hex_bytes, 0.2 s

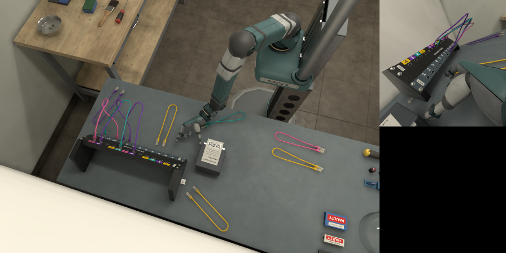R -70 1196 408, -16 35 -92, -98 0 18, 69, tips 15 -12 123, 16 101 125, 7 44 74. Base. Camera 2090, -5 93 38, 100 5 0

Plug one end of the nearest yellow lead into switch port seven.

8107E17F97F17FD7F846C80080080080080080080080080089A800800
